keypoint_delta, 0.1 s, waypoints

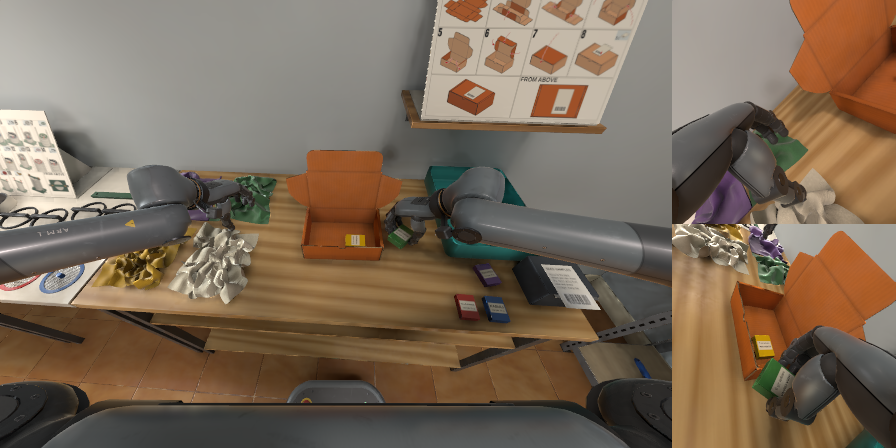R 171 468 357, 1 100 -3, -71 3 71, 39, tips 17 17 123, 26 73 124, 6 72 125, -15 72 121. L -259 443 408, 2 100 9, -28 9 -95, 70, tips 16 -4 124, 27 -90 125, 6 -90 125, -16 -91 121. Base. Head 0 50. Camera 1398, 0 77 64, 100 0 0

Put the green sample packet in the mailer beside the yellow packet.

R409506530473501504521499504t500513498i499493499m500495499r500498499 L500501500501499505499499497t500501500i500500500m500500500r500501500 B500500500 E503500
